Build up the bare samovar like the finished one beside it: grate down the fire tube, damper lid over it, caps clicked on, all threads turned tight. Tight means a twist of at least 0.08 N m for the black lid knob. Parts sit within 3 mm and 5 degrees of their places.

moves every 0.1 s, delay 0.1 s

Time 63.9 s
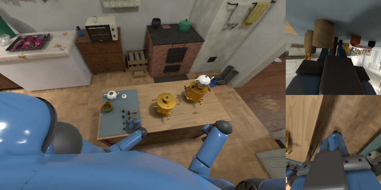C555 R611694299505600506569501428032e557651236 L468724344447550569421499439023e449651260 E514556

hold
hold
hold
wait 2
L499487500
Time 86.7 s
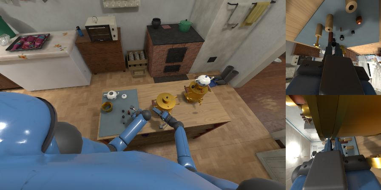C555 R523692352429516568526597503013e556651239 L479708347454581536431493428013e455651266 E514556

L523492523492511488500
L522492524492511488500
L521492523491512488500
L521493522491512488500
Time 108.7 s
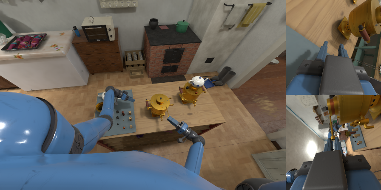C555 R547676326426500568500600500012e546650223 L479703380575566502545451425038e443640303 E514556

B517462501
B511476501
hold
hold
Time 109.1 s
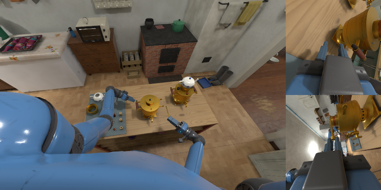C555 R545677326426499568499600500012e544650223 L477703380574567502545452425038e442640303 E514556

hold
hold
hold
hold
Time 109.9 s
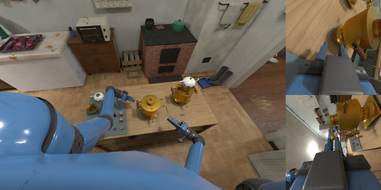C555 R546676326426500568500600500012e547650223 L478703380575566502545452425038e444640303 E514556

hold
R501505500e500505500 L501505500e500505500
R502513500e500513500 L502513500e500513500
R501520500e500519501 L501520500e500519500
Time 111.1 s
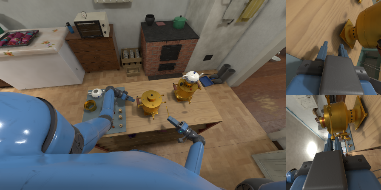C555 R547676326426500568500600500012e548650223 L479702380575566502545452425038e445640303 E514556

hold
L500499499
L496493498498497499500
L492485496495494499500
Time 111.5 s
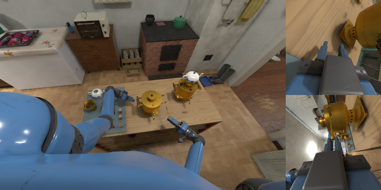C555 R547676326426500568500600500012e548650223 L479702380575566502545451425038e445640303 E514556

L488478493492491498500
L486475490490489497500
L485475488489488497500
L485476486488487497500
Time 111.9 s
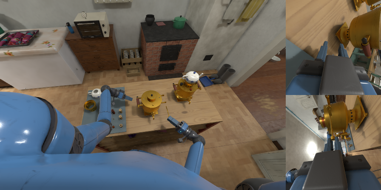C555 R547676326426500568500600500012e548650223 L474694377576565505552442437038e444643297 E514556

L486478485487488496500
L487480485487488496500
L488482485487488497500
L488484485487488497500
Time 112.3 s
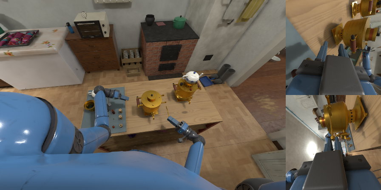C555 R547676326426500568500600500012e548650223 L467683370578562508560429464038e443646290 E514556

L488486485487489497500
L488488484487489497500
L489489485487489497500
L489490486486489496500
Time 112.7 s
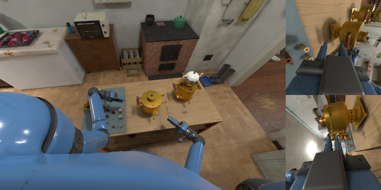C555 R547676326426500568500600500012e548650223 L461677363579560510561422490038e443648284 E514556

L489492487486489496500
L489494487487489496500
L489496488487489496500
L489497489486489496500
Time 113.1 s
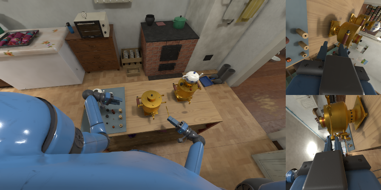C555 R547676326426500568500600500012e548650223 L456673358581558512556419517038e443649279 E514556

L490498492487489496500
L489499494488488495500
L489500495488488495500
L489502496487489495500
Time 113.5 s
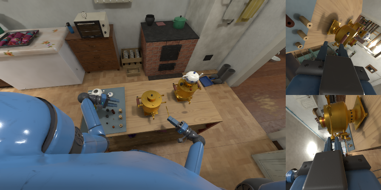C555 R547676326426500568500600500012e548650223 L451673354582555515545421542038e443649277 E514556

L488503497487489494500
L488504497488489494500
L488506497488489494500
L488508497487490493500
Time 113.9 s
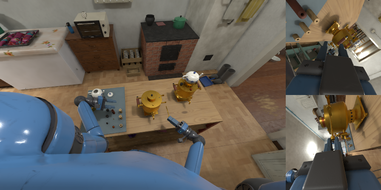C555 R547676326426500568500600500012e548650223 L446674353584551519529428563038e442649276 E514556

L488509497487490493500
L488510496487490493500
L489511496487491492500
L489512496487492491500
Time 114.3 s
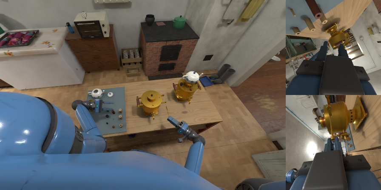C555 R547676326426500568500600500012e548650223 L441679351586545522510441580038e440649275 E514556

L489513496487492491500
L489514497488492491500
L489516499488491491500
L489517500488490491500
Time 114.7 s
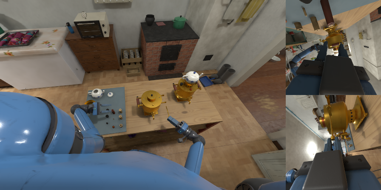C555 R547676326426500568500600500012e548650223 L436685350589537526492457590038e437648277 E514556

L489518500489490491500
L489519501489490491500
L490521500489490490500
L491522500489490490500
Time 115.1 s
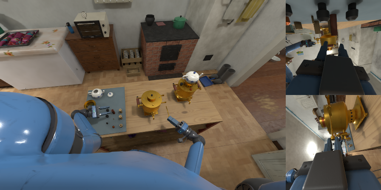C555 R547676326426500568500600500012e548650223 L431693350590529533473476593038e433647279 E514556

L493523499489490491500
L495522500490491492500
L499518500493493493500
L501513500495495496500
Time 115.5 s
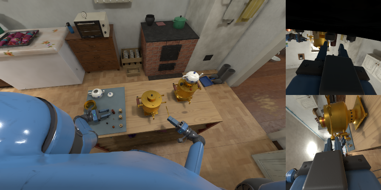C555 R547676326426500568500600500012e548650223 L428703350588522542458496591038e427645282 E514556

L502507500497497498500
L501502500
hold
hold
hold
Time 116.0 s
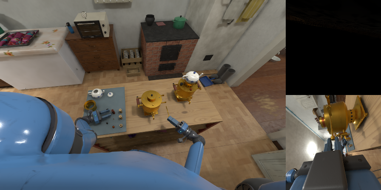C555 R547676326426500568500600500012e548650223 L429706350587520545454500589038e426644283 E514556

hold
L500500500
L501500501
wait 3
L508502503
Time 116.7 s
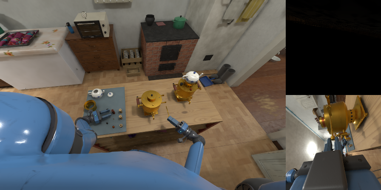C555 R547676326426500568500600500012e548650223 L429706350587521545454500589038e426644283 E514556

L515503507
L517503508
L514503507500500501462
L509503504
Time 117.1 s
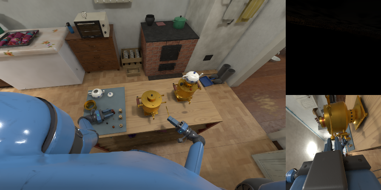C555 R547676326426500568500600500012e548650223 L434707353587520545454500589038e428645283 E514556

L504501502
hold
hold
hold
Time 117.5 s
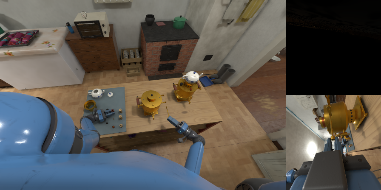C555 R547676326426500568500600500012e548650223 L437708354587521545454500589021e430645283 E514556

hold
hold
R500489499 L500487500
R499478499 L500475500
R500470499 L502473501504503503500
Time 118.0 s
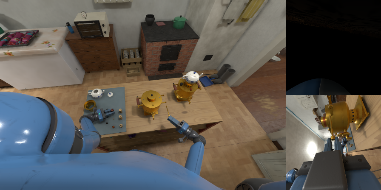C555 R547673326426500568500600500012e548650223 L437704354587522544455500589020e431646281 E514556

R500469500 L505476503508506506500
R499489502494499501500 L507480505510508509500
R498513504490498503500 L508484506511510510500
R499524507497499504500 L508486506511510510500
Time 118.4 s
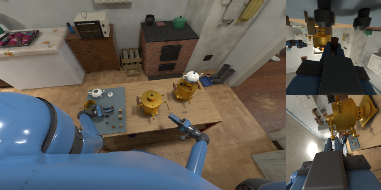C555 R546665326426503567499600494012e547649221 L439694356588526539464484592020e436648278 E514556

R500524510505501503500 L508487506511510510500
R501519510507501499500 L509488505512510509500
R501513509504501496500 L509488505512511509500
R500507506502501496500 L508489505512511509500
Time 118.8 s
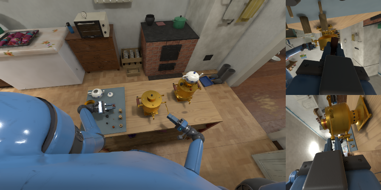C555 R546675330426499567497600499012e550650226 L443689358589533530483464592020e437648279 E514556

L508490505512510509500
L509491505511510509500
R500500500 L509491505511511508500
L510491505512512508500
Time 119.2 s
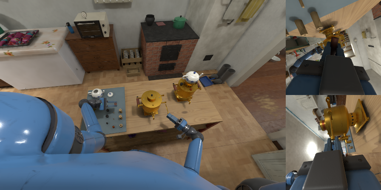C555 R546676331426500568500600500012e551650227 L447684361588541522504447585020e438648281 E514556

L510492505512512508500
L509492505512511508500
L510492505512511507500
L510492505511512507500
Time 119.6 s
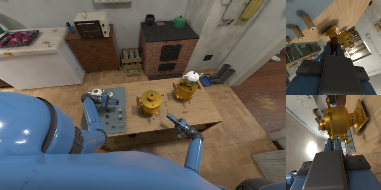C555 R546676332426500568500600500012e551650227 L451681363586549515525434571020e439647284 E514556

L510493505511512507500
L511493505512513507500
L511493505512513507500
L510493505511512506500
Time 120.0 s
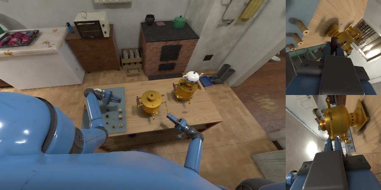C555 R546676332426500568500600500012e551650227 L456678365583556508545427552020e440646287 E514556

L511493505511513506500
L511494505511513506500
L511494505512513506500
L511494505511513505500
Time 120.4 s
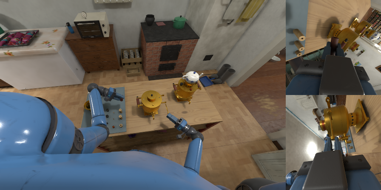C555 R546676332426500568500600500012e551650227 L461675367578563502560425528020e441645290 E514556

L512494505511514505500
L512494505511514505500
L512494505511514505500
L512494505510514505500
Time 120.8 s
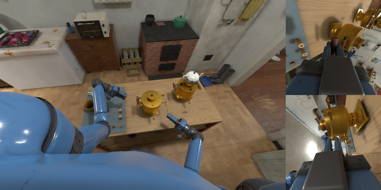C555 R546676332426500568500600500012e551650227 L466673370573569498569427501020e442644294 E514556

L513494505510514504500
L513494505510514504500
L513494506510514504500
L514495506511514504500
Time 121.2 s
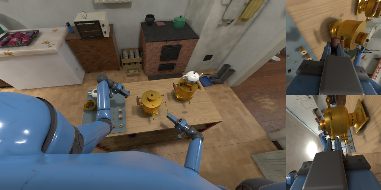C555 R546676332426500568500600500012e551650227 L472670372567574493571434475020e445643298 E514556

L515495507511515504500
L515495507510515503500
L515495507510514503500
L516495507510514503500
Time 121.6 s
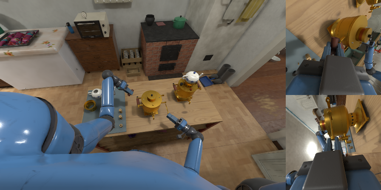C555 R546676332426500568500600500012e551650227 L478668375561579491565444449020e448641302 E514556

L516495507510515504500
L516495506510515503500
L516494506510515503500
L517495505509516503500
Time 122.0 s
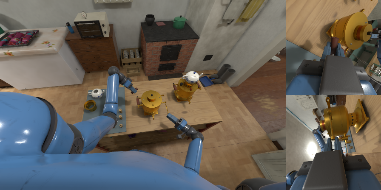C555 R546676332426500568500600500012e551650227 L486666378555583491554457428020e451639306 E514556

L518495505509516503500
L518496505508515503500
L518496505508516503500
L518495504508516503500
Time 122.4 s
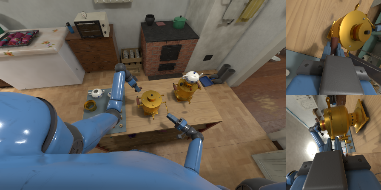C555 R546676332426500568500600500012e551650227 L493664380548587489536469412020e456637310 E514556

L518496503508516503500
L519496503507516502500
L519496503507517502500
L520496502507517503500
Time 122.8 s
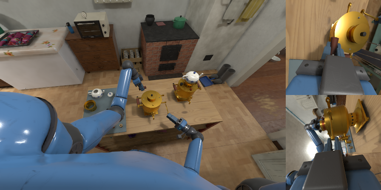C555 R546676332426500568500600500012e551650227 L502663382542590488513481403020e461634314 E514556

L520497501506517503500
L519497501506517503500
L520497501506517502500
L520497500505517502500
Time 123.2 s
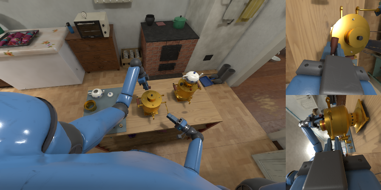C555 R546676332426500568500600500012e551650227 L511661383534593487487491401020e467630317 E514556

L520497499505517503500
L520497498505517503500
L520498497504517503500
L520498496503518503500
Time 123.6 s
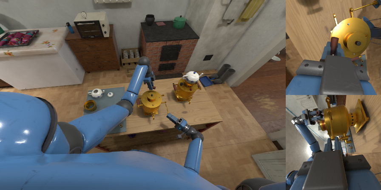C555 R546676332426500568500600500012e551650227 L520660382526595486461497408020e474626319 E514556

L519499496503518503500
L519499495503517503500
L519500494502518503500
L518500493501518503500
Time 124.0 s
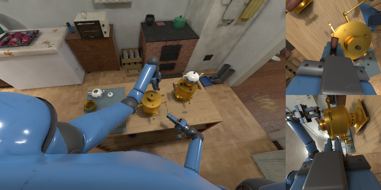C555 R546676332426500568500600500012e551650227 L528660380517597484438498422020e481622321 E514556

L518500492501518503500
L517501492501518503500
L516502491500517504500
L515502489499517504500
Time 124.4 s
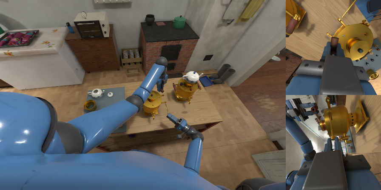C555 R546676332426500568500600500012e551650227 L536661377507598481419495442020e488617321 E514556

L514503488498518504500
L513505487497518504500
L511507487497517504500
L510512487498517504500
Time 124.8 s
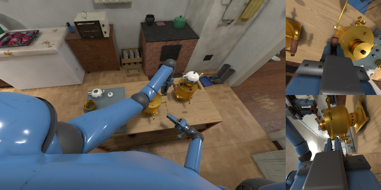C555 R546676332426500568500600500012e551650227 L542663371495597477407488466020e496612321 E514556

L510516489498516503500
L505519492499511502500
L501517495499506501500
L499512498
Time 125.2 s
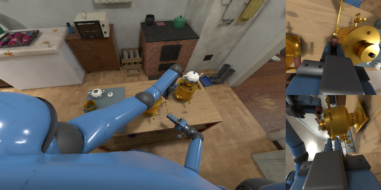C555 R546676332426500568500600500012e551650227 L545670367486596477403483486020e501608320 E514556

L500504500500501500500
L500501500
hold
hold
